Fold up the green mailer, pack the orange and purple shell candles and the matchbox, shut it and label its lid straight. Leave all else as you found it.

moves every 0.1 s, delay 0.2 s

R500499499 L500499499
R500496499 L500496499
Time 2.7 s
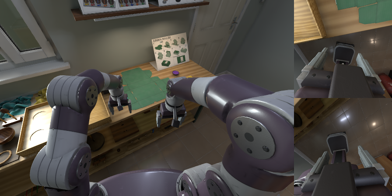C547 R529624331500600499599500510094e544532273 L464645364500600499599500510094e457549307 E494546

R500489499e500491499 L500489499e500491499
R500482499e500482500 L500481499e500482500
R500478498e500478500 L500477499e500478500
R500479499e500479500 L500479499e500480501
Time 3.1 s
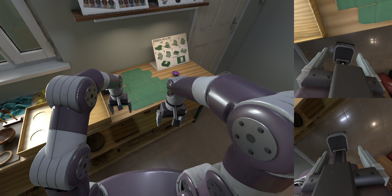C547 R529623331500600499599500510094e544533273 L464644364500600499599500510094e457550306 E494546

R500484499e499481502 L500484499e500482502
R500492499e499489502 L500492499
hold
hold
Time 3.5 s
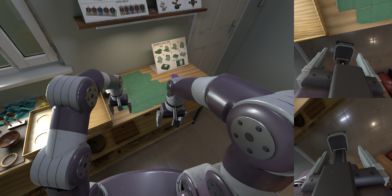C547 R529624331500600499599500510094e544532273 L464645364500600499599500510094e457549307 E494546

hold
hold
hold
B503497502
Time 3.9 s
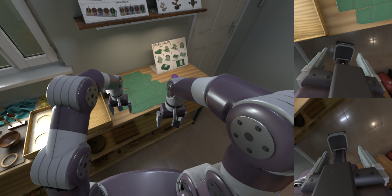C547 R529624331500600499599500510094e544532273 L464645364500600499599500510094e457549307 E494546

B508491507
B515483512
B521476517
B527470522
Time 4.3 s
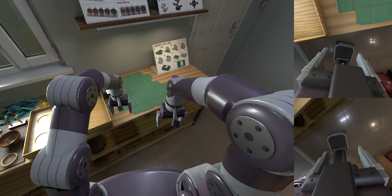C546 R529624331501600499599499510094e545532274 L464645364500600499599500510094e458549308 E494546

B532465526
B536461529
B541457532
B543454535
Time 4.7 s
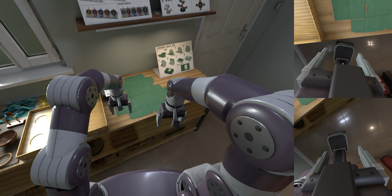C547 R529624331500600499599500510094e542532271 L464645364500600499599500510094e456549306 E494546

B545452536
B546451537
R500499500 B546451537
B545452536
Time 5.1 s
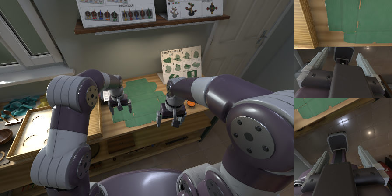C547 R529624331500600499599500510094e544532274 L464645364500600499599500510094e457549307 E494546

B543454534
B540457532
B536461529
B531466525
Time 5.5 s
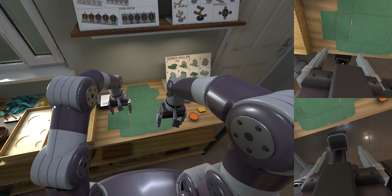C547 R529624331500600499599500510094e542532270 L464645364500600499599500510094e455549305 E494546

B526471521
B521477517
B515484512
B508492506
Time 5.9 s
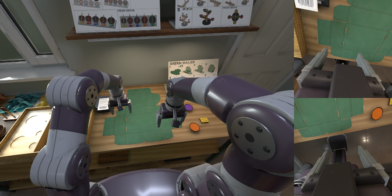C547 R529624330500600499599500510094e543532272 L464645363500600499599500510094e456549306 E494546

hold
hold
hold
hold
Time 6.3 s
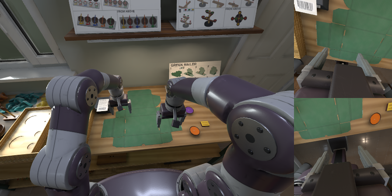C547 R529624330500600499599500510094e544532272 L464645363500600499599500510094e457549306 E494546

hold
hold
hold
hold
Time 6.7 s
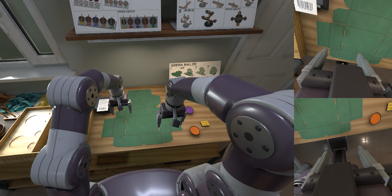C547 R529624331500600499599500510094e544532273 L464645364500600499599500510094e457550307 E494546

E504503
E516510
E527516
E526514
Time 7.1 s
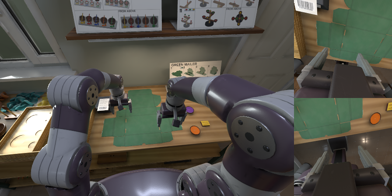C547 R530624331500600499600500509094e544532273 L465645364500600499600500509094e458549307 E494547

hold
hold
hold
hold
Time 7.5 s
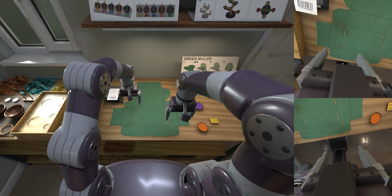C550 R539623328500600499600500500094e548531269 L478644368500600499600500500094e465548312 E500550

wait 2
R501512519 L496506507
R502526540501500501500 L491512515501500499500
R502531549501501502500 L490515519501500498500
R503531549 L490515519
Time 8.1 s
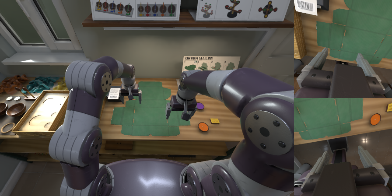C550 R540625332500600499600500499094e547532275 L478645370500600499600500499094e465550315 E500550

R503530547503500501500 L490514517501501499500
R503530546503500501500 L490513516502501499500
R503529546503500501500 L491513517502500498500
R503530548503501502500 L491514518
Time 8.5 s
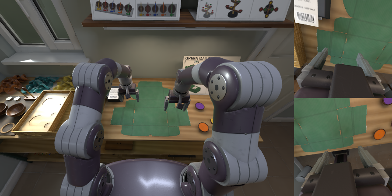C550 R541637350498600499600502499094e546539297 L474651377502600500600498499094e463556320 E500550

R503530548 L490514518502500499500
R503530547502500501500 L490514517502500499500
R503530547503500501500 L490513517502500499500
R502528543503500502500 L491512516
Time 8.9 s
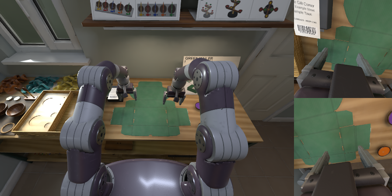C550 R542652373496600501600504498094e547553317 L469658386505600502600495498094e461563327 E500550

R501517526 L494507509501500499500
R501505509 L498502502
hold
hold
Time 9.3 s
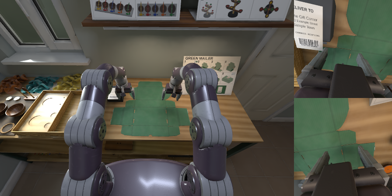C550 R543664390493600502600507498094e548568330 L466664392506600503600494498094e459569331 E500550

hold
hold
R504515500 L505515500
R507531501500501500500 L510531500
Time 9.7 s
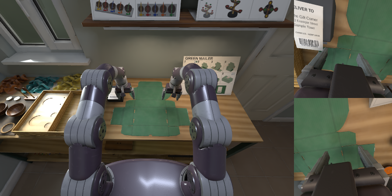C550 R544664391494600503600507498094e548568331 L466664392506600503600494498094e458569332 E500550

R509537502 L512537500
R509535501 L511535501
R505526500501500499500 L507526499
R501515499 L502516498
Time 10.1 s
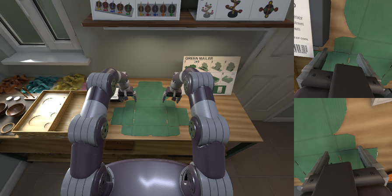C550 R546673391493600503600507498094e549575334 L469673393506600503600494498094e461576335 E500550

R500509498 L499510498
R500507499 L499507499
R500504500 L500503500
hold
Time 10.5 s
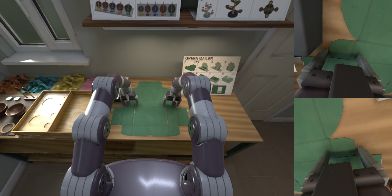C550 R548684391494600503600506498094e550581336 L471684393506600503600494498094e462582337 E500550

hold
R500502499 L500502500
R500499499 L500500499
R500498499 L501498499
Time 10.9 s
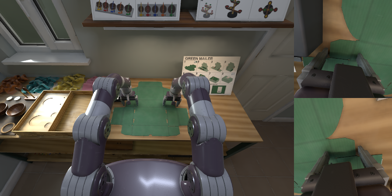C550 R548684392495600503600505497094e549581337 L471684393505600503600495498094e462583338 E500550

hold
R499498499 L502498499
R497498499 L503498499
R495499499 L504499499
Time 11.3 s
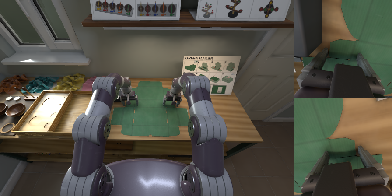C550 R548684391495600503600505497094e550581336 L471684393506600503600494498094e462582337 E500550

R495499499 L504499499
R495499499 L505499499
R495499499 L505499499
R500499499 L500499499
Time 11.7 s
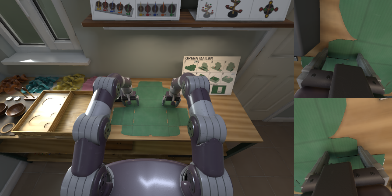C550 R546684391494600504600506498094e549581336 L473684393506600503600494498094e463582337 E500550

hold
hold
hold
hold
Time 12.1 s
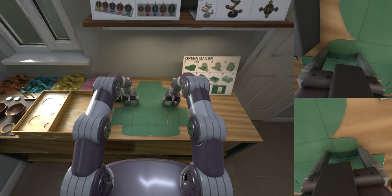C550 R546684391495600504600505498094e548580336 L472684393506600503600494498094e463582337 E500550

hold
R499500499 L501499499
R498500499501500501500 L502500498
R497499499 L503500498
R496499499500500501500 L504498499
R495495499 L504495499
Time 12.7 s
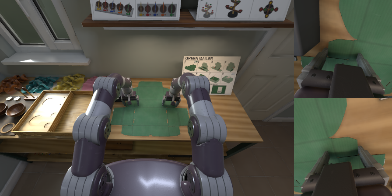C550 R546684391494600504600506498094e549580336 L473684393506600503600494498094e463582337 E500550

R495490499 L505490499
R492482498 L507482498
R489476498500500502500 L511476498500500497500
R483473499500500505500 L517473498500500494500
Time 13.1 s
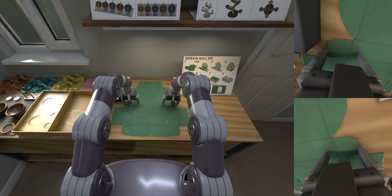C550 R546682391495600504600505498094e548579336 L473682392505600503600495498094e463581336 E500550

R478474499500500509500 L522474499500500491500
R474478499500500513500 L526478499499500487500
R472482499500500516496 L528482499499500484496
R471489499500500517500 L528490499500500483500
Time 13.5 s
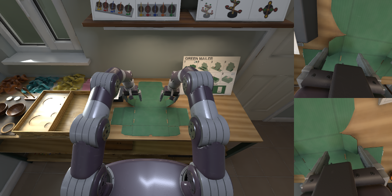C550 R539669392488599505599512498094e547572333 L480669393513599504599488498094e464574334 E500550

R472496499499500515481 L526497499500500485482
R476507499499500510500 L522507499499500490500
R481513499500500505485 L517513499499500495484
R488524499 L510524498
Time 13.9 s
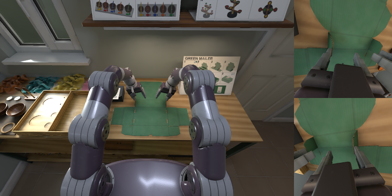C550 R528664392468595505595532498071e547570332 L491664393532595503595468498071e464572333 E500550

R495527499500500501495 L505528499501500499495
R498524499 L501524498
R501520498 L499519498
R501514498 L498514499
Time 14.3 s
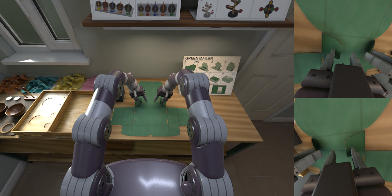C550 R523673392466594504594534498050e545575334 L495674392534594502594466498050e466578334 E500550

R501509499 L499509499
L499504499
hold
hold
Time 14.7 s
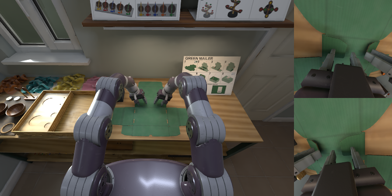C550 R524679392466594504594534498050e546580336 L494679392535594503594466498050e466582336 E500550

hold
hold
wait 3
R514484498500500489530 L487485498500500512530
R529471494500500479540 L473472496500500523540
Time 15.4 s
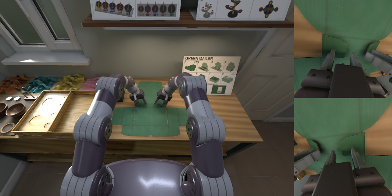C550 R524679392466594505594534498050e546580336 L494679392535594503594466498050e465582336 E500550

R532477480500500481530 L469477482500499520524
R529492466500500487500 L470491466500499512500
R525500457499500493500 L474500458500500506500
R520503453499500496500 L479503454500501503500
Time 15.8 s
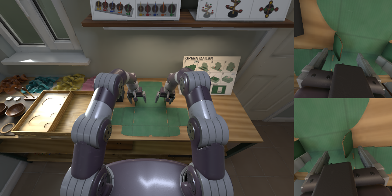C550 R533672388486599505599514498094e544570331 L485672389513599503599487498094e467573332 E500550

R515505450 L484504450
R511505448 L488504448499500501500
R509505448 L490504449
R508506449 L490506449
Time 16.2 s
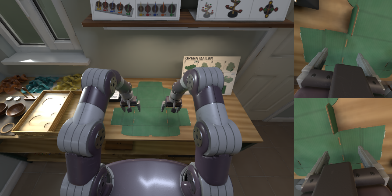C550 R542673371493600505600507498094e547560322 L476673372507600504600493498094e464562323 E500550

R507512452 L491512453
R506518459 L492518460
R504518476 L495517477
R501514492 L498513492
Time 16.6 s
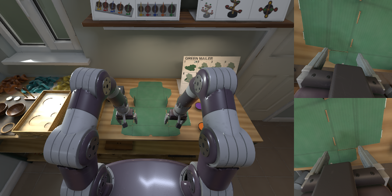C550 R546677347493600505600507498094e549556316 L471677348507600504600493498094e463557316 E500550

R500510498 L500510498
R500506499 L500507499
hold
L500502499500500500500
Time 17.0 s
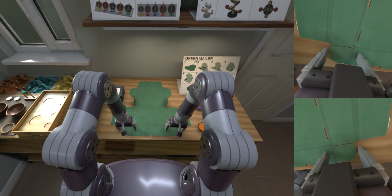C550 R546683341493600504600507498094e550560316 L470683342507600503600493498094e463560317 E500550

hold
hold
hold
R500500499 L500500499
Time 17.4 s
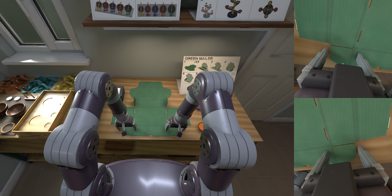C550 R547684341494600504600506498094e549560317 L470684342505600503600495498093e463560318 E500550

R500498498 L500498498
hold
R499498499 L501498499
R497498500 L503498500
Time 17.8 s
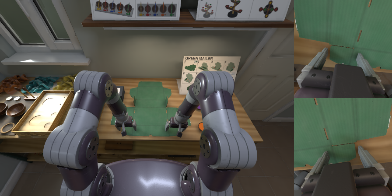C550 R547683340494600504600506498094e550560316 L470683342506600503600494498094e463560317 E500550

R495499500 L504499500
R495500500 L505499500
R495499500 L505499500
R495499499 L505499499
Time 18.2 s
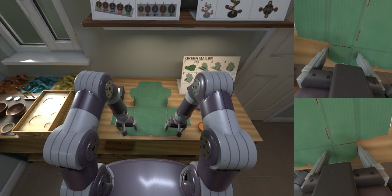C550 R545683340493600504600507498094e549560316 L471683342506600503600494498094e463560317 E500550

R500499499 L500499499
hold
hold
hold
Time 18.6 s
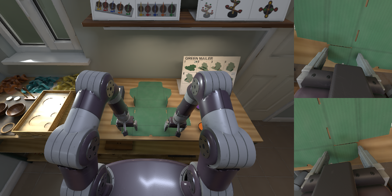C550 R545683340494600504600506498094e548560317 L472683342506600503600494498094e464560317 E500550

hold
hold
R499500500 L501501500
R498501500500500499500 L502502500
R497501500
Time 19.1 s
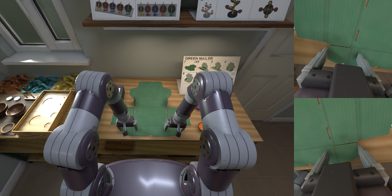C550 R545683341493600504600507498094e548560316 L472683342506600503600494498094e464560317 E500550

R496499500 L504499500
R496495500 L504495500
R495490500 L504490499
R492482499 L507482499
